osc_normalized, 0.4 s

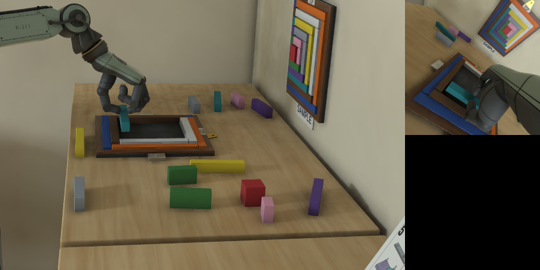R 219 292 49, 2 -2 -100, 69 72 0, 6, tips 22 37 129, 24 70 131, 8 54 75, -13 51 67. Base. Camera 1295 -821 542, -57 75 -33, 79 61 5

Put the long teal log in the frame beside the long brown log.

[-0.008, -0.002, -0.057, -0.029, 0.027, 0.000, 1.00, 0.000, 0.000, 0.000, 0.000, 0.000, 0.000, 0.000, 0.000, 0.000, 0.000, 0.000, 0.000, 0.000, 0.000, 0.000]
